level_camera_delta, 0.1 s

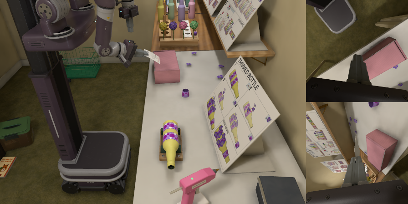R -71 536 1169, 76 41 51, -47 88 0, 0. L -150 494 1399, 0 100 -2, 75 1 66, 0. Base. Camera 777, -3 57 82, 100 5 0

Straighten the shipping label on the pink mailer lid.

R500500499500500500501 L500500499500500500500 B497510500
